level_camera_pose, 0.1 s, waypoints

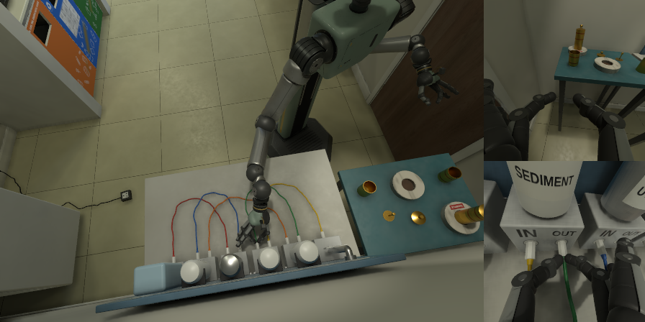R 8 1089 97, -10 63 -77, -97 -25 -8, 0, tips 0 -10 143, 23 86 142, 0 7 146, -23 78 145. L 879 1006 730, 21 34 -92, -98 1 -21, 26, tips 0 23 145, 23 -102 129, 0 -21 147, -23 -100 132. Base. Camera 1138, -5 92 40, 100 5 0
R502772274490563423403475492000t500500500i500500500m500500500r500500500 L720752433521534408402501479026t500500500i500500500m500500500r500500500 B500500500

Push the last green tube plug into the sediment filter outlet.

R503772272491562422403476492000t500519491i500502498m500470482r500499500 L720752432521534408402502479026r500497498
